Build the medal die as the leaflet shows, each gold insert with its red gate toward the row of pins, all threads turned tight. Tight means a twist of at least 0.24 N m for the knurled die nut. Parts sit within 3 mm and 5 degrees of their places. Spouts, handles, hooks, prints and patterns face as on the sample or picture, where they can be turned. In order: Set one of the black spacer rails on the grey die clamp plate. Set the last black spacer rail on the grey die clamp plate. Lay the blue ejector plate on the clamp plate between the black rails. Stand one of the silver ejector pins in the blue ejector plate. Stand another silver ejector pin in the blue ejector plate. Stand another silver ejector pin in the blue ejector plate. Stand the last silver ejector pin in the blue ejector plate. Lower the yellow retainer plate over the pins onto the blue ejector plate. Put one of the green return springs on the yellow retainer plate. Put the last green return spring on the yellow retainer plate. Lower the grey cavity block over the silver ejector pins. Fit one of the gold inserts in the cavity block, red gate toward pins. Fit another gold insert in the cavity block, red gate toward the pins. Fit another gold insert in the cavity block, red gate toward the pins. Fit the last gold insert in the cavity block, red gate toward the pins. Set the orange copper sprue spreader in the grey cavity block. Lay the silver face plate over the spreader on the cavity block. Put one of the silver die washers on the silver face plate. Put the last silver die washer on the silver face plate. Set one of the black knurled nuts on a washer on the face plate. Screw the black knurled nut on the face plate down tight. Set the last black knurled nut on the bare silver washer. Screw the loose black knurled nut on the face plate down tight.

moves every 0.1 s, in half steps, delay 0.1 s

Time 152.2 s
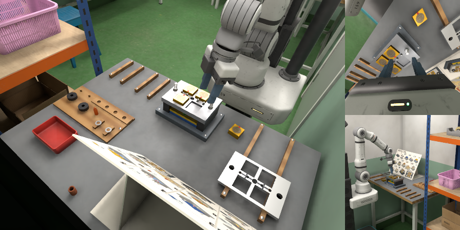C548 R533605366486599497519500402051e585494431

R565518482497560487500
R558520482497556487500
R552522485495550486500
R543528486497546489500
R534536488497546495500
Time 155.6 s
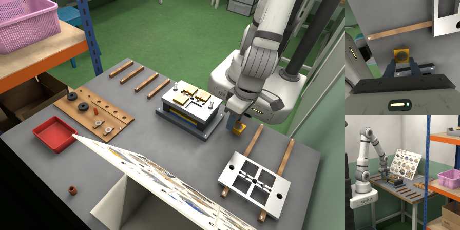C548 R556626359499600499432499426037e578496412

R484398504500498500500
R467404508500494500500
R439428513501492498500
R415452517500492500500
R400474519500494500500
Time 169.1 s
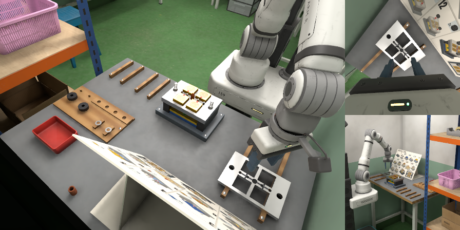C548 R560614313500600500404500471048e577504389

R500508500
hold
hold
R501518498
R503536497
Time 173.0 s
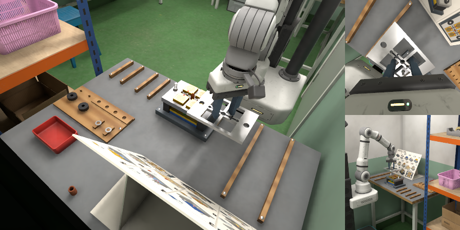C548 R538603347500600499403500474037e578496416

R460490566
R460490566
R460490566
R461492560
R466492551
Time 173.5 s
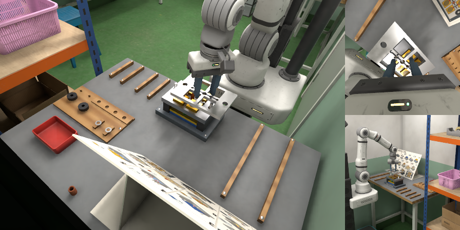C548 R527602366500600499403500474037e580494425

R475498539
R483504526
R490508514
R497508505
R502506501
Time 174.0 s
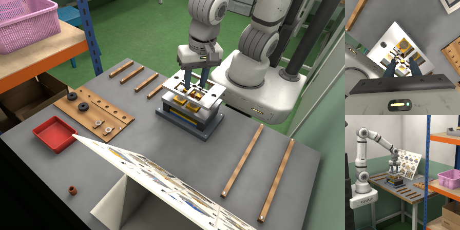C548 R522603374499600500403499474037e581494427

hold
R500496500
hold
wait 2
R500498500
R500502500
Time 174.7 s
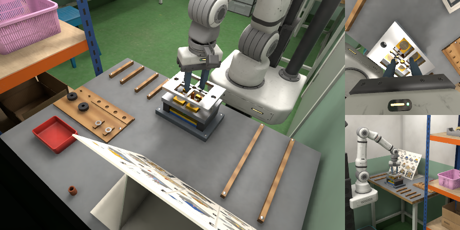C548 R522605374499600500403499474037e580494426

R500506500
R501506502
R501506502
R500504500
R500506500
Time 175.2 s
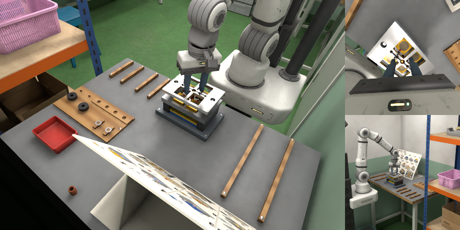C548 R522608374499600500403499474037e579495425

R500506500
R502506501
R502506501
R500506500
R500506500
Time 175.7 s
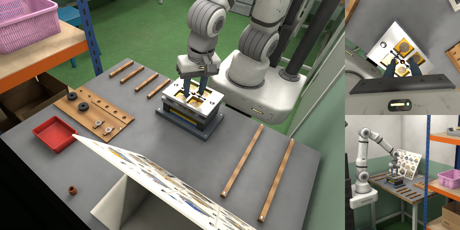C548 R522611374499600500403499474037e577495424

R500494500
hold
hold
hold
hold
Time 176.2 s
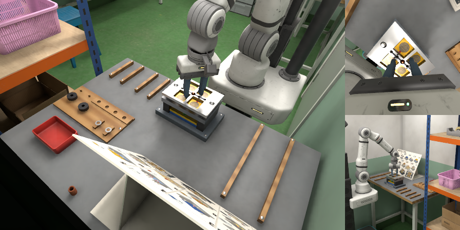C548 R522611374499600500403499474037e577495424

hold
hold
R500500500
R499504502
hold
hold
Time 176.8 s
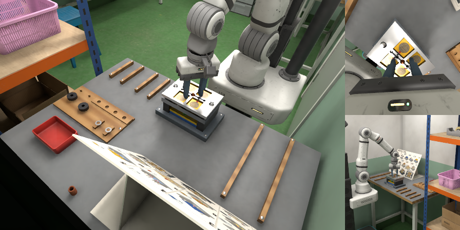C548 R522612374499600500403499474037e577495423

R502494501
hold
hold
hold
R500500500498500499510
R500500500498500499509
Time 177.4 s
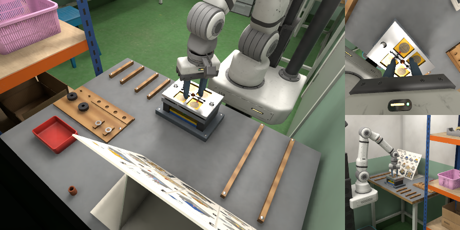C548 R522612374499600499403499474037e577495423

hold
hold
hold
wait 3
R500480500
R496462499502500501486
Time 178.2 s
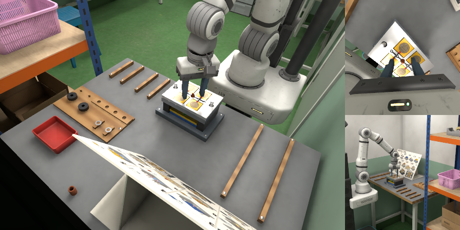C548 R522612374500600499403499474046e577495423

R481460495500498500500
R462472488500496500500
R435492479500496500500
R416510472500494500500
R403520468500494500500
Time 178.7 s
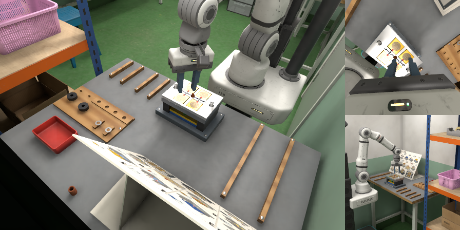C548 R514605371499600499404499472032e574495422

R397522467500494500500
R395524466500494500500
R393526466499492502500
R393524466499492502500
R396524464499494502500
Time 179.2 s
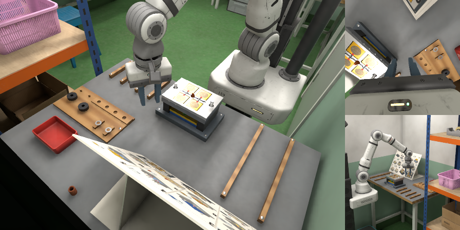C548 R486611362500600499406500466032e552503408

R399526467501494502500
R409528470501494502500
R429536477500494500500
R451544483
R473548491499496502500
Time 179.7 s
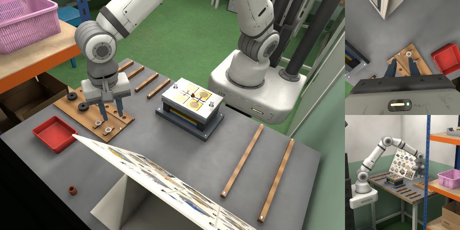C548 R461619354500600500408500460032e532517398

R489542495
R496526499
hold
hold
hold
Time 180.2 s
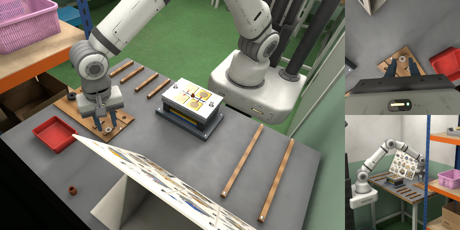C548 R457628353499600500409499459032e527522395

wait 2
R502502501
R502506501
R500510500
R500510500
R500510500
R502508501
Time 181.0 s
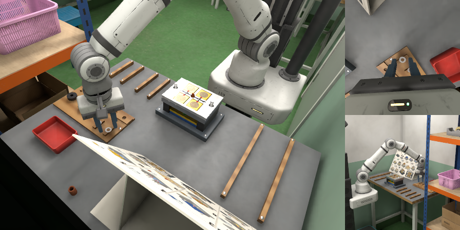C548 R458629353499600500409499459032e527523394

R500508500
R500508500
R500506500
hold
R500500500
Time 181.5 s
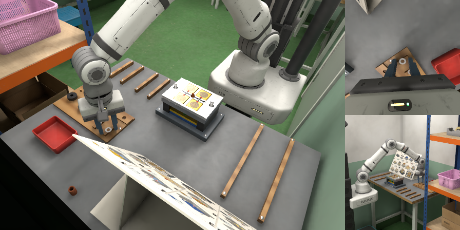C548 R458631353499600500409499459032e526523394

hold
hold
hold
hold
hold
R500500500500500500468
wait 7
R502484501
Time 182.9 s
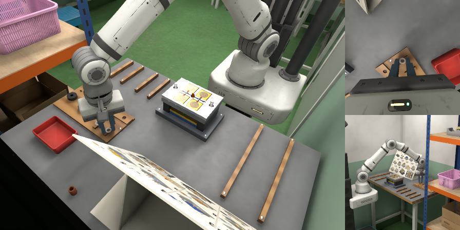C548 R458631353499600500409499459018e526523394

R503468503
R509460506
R516462510
R527464515
R541468525
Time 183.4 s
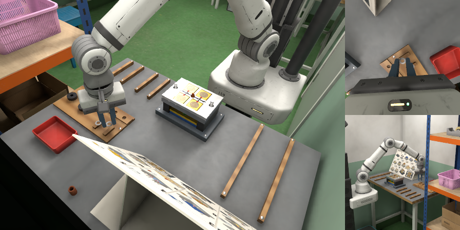C548 R459624354499600500409499459018e530519396

R561470537
R575468546
R584466551
R586466551
R588466552501500498500
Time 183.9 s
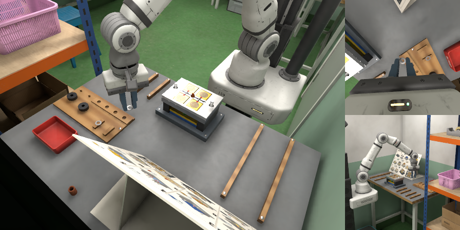C548 R476615364499600500409499459018e545507406

R587466554
R585466553
R584466551
R575472544
R561480537
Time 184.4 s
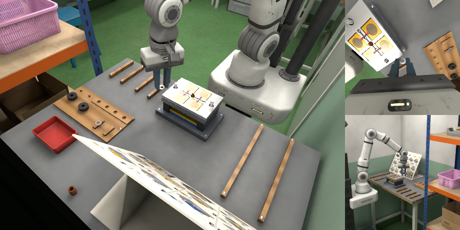C548 R500606378499600500409499459018e567497420

R536496522
R516510510
R505514503
R500508500
R500504500
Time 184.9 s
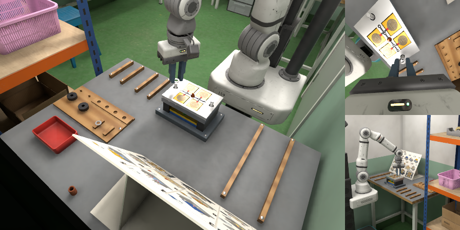C548 R509606384499600500409499459018e575495425

hold
hold
hold
R500502500
R500506500
R500510500
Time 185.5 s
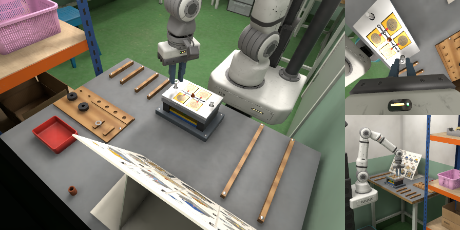C548 R509606384499600500409499459018e575495425

R500510500
R500510500
R500512500
R500496500
hold
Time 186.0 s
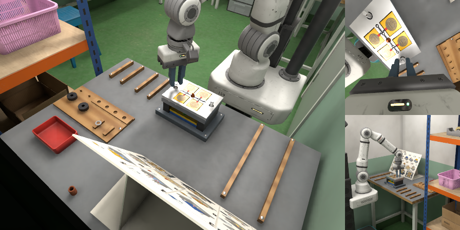C548 R509609384499600500409499459018e573495424

hold
hold
hold
hold
R500496500
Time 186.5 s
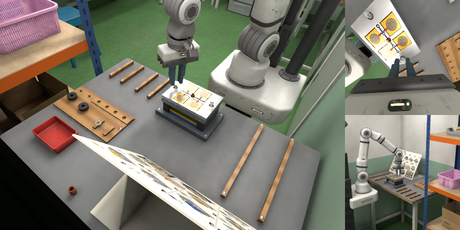C548 R509608384499600500409499459018e574495424

R500492500
hold
hold
hold
R500502500
R500508500
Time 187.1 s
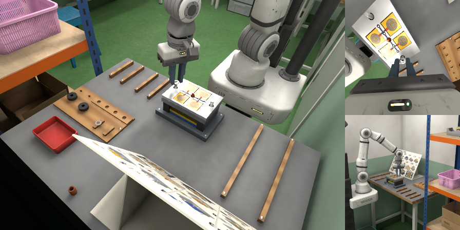C548 R509607384499600500409499459018e574495424

R500510500
R500512500
R502512501
R500510500
R500510500
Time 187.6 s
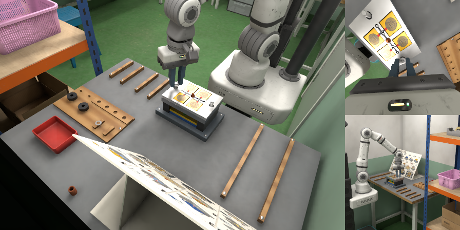C548 R509610384499600500409499459018e573495423

R500512500
R500510500
hold
hold
R499500502500500500510
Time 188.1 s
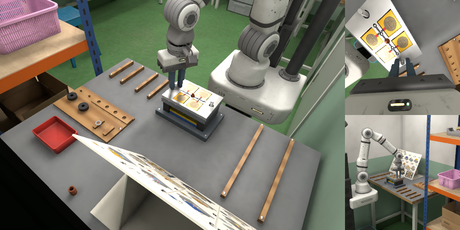C548 R509612384499600500409499459018e571496423

R500500500500500500509
hold
hold
hold
hold
R499482502
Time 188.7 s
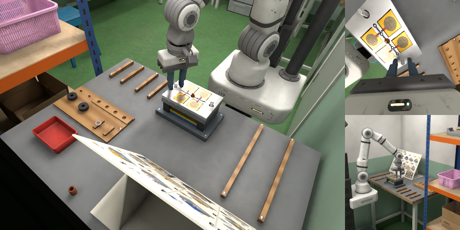C548 R509612384499600500409499459027e571496423

R500464500
R491460496
R478470490500500500505
R451492481
R429512471
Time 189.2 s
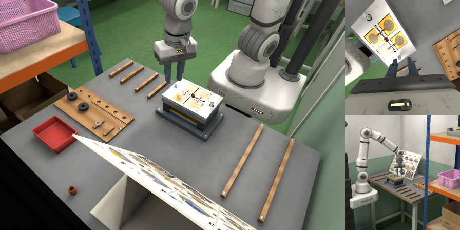C548 R505605382499600500409499459031e574495424

R412526465
R406528463
R404528463
R405528461
R405530461
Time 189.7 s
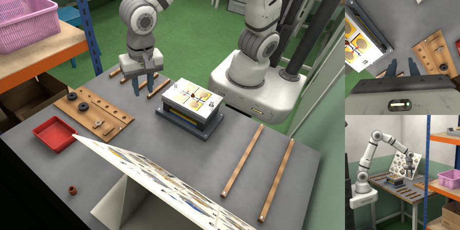C548 R481611373500600500409500459032e553502412

R404528463
R404528463
R407528461
R420532467
R436534475
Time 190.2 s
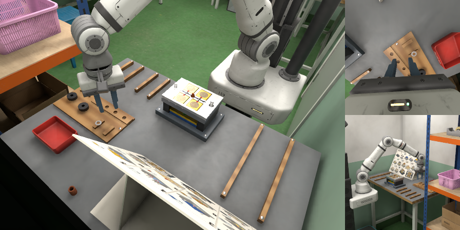C548 R456619363500600500409500459032e531516402

R462536486
R483536494
R497524497
hold
R500500500
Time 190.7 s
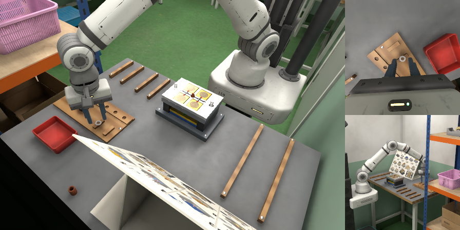C548 R448628360500600500409500459032e522525398

hold
hold
R502502501
R502506501
R500510500
R500510500
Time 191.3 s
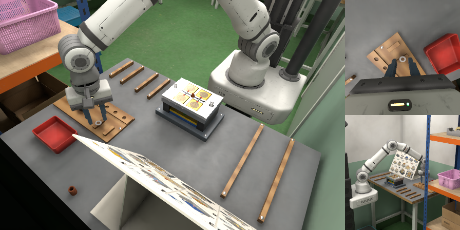C548 R448629360499600500409499459032e522525397

R500508500
R500508500
R500510500
R500508500
R500504500
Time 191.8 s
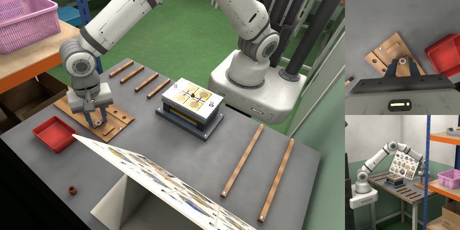C548 R448631360499600500409500459032e521526397

hold
hold
R500502500500500500468
hold
hold
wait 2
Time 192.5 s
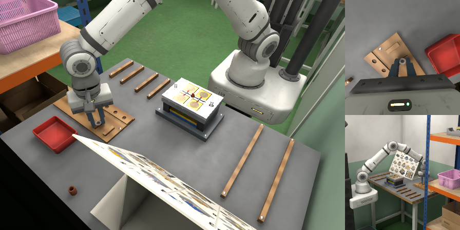C548 R448632360499600500409499459018e521526397

hold
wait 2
R502482501
R506462502
R512450501
R522452502
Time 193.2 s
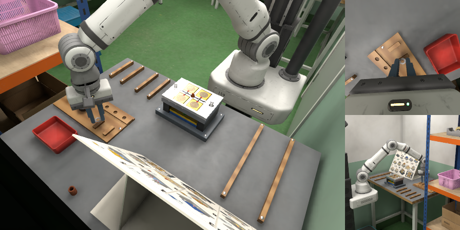C548 R449626360499600500409499459018e522525398

R534458503
R549464502
R571470504
R590476505
R602478506
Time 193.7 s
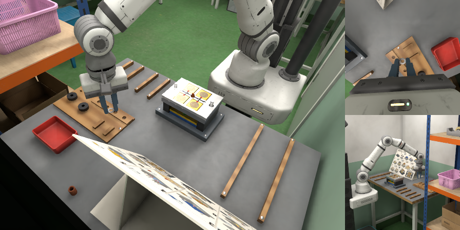C548 R463617361499600500409499459018e533515401

R606480507
R608480507
R608480506
R606480505
R606480505
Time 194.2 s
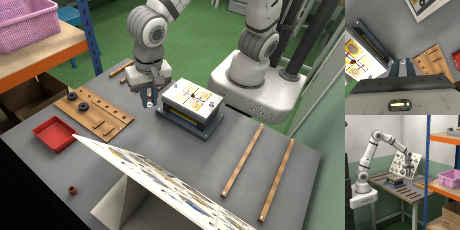C548 R492611362499600500409499459018e554502408

R606478507
R608478507
R606478505
R604480505
R594482506
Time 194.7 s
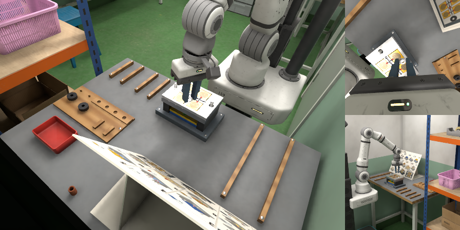C548 R521605363499600500409499459018e573496419

R578488504
R549502501
R525514500
R506514500
R502508501
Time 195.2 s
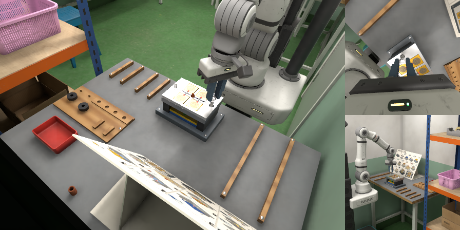C548 R536605364499600500409499459018e582494427

R500504500
hold
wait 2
R500502500
R500506500
R500510500
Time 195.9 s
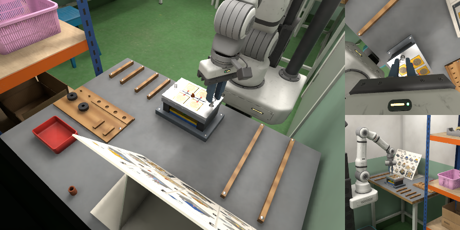C548 R536606364500600500409499459018e582494426

R500510500
R500510500
R500512500
R500496500
hold
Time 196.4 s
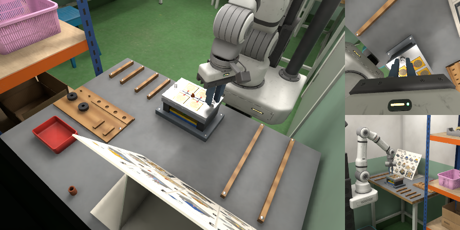C548 R536609364499600500409499459018e580494424

hold
hold
hold
hold
R500496500
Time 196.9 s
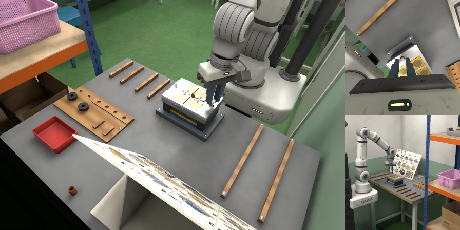C548 R536608364500600500409499459018e581494425

R500492500
hold
hold
hold
R500502500
R500506500
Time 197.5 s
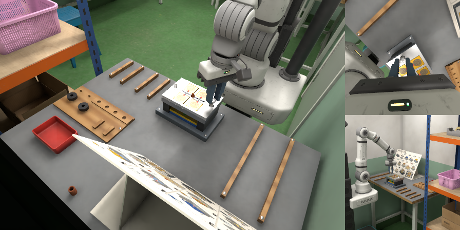C548 R536607364500600500409499459018e581494425

R500510500
R500512500
R500512500
R500510500
R500510500
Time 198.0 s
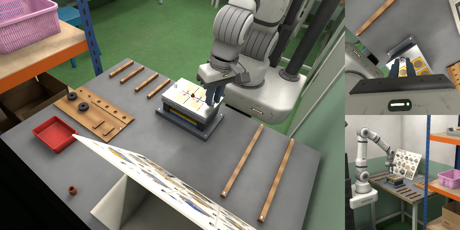C548 R536610364500600500409499459018e580495424

R500512500
R500510500
R500506500
hold
hold
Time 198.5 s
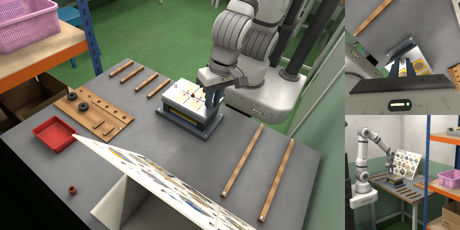C548 R536612364500600500409499459018e579495422

R500500500500500500510
R500498500500500500509
hold
hold
hold
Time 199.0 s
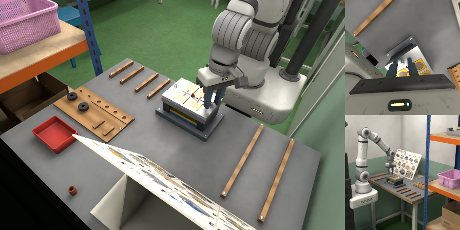C548 R536612364500600500409499459027e579495422

hold
R499482502
R499464502
R493460502500492500500
R481466501500482500521
R456482503500468500500
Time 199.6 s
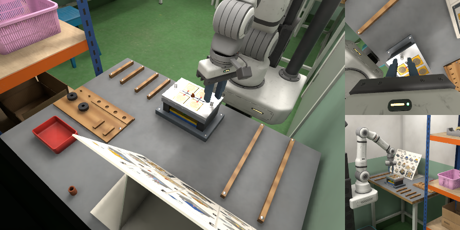C548 R535605364499600499411499455027e581494426

R432498507500456500500
R413508510500446500500
R400510511500440500500
R395510514499436502500
R393510513499434502500
